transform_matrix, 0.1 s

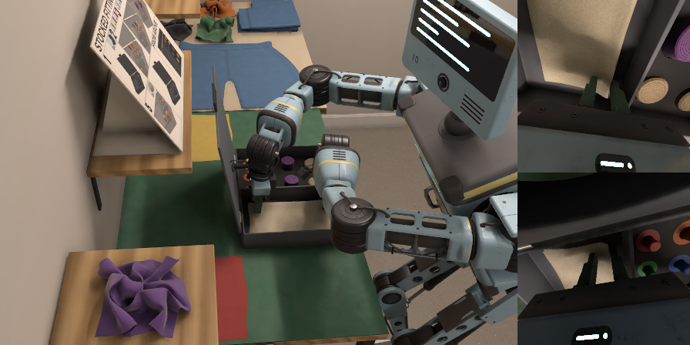R 556 -163 24, 4 0 -100, -1 -100 0, 24. L 357 -162 25, 1 0 -100, -2 -100 0, 24. Base. Camera 701 902 1126, -10 -73 -67, -99 10 3
right matrix: 0.999 -0.009 0.038 0.556 -0.009 -1.000 0.002 -0.163 0.038 -0.002 -0.999 0.024; gripper: 0.024
left matrix: 1.000 -0.015 0.011 0.357 -0.015 -1.000 -0.004 -0.162 0.011 0.004 -1.000 0.025; gripper: 0.024
base: 0.000 0.000 0.000

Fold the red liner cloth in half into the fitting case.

right matrix: 0.999 -0.010 0.038 0.556 -0.010 -1.000 0.001 -0.163 0.038 -0.001 -0.999 0.035
left matrix: 1.000 -0.015 0.010 0.357 -0.015 -1.000 -0.002 -0.162 0.010 0.002 -1.000 0.035
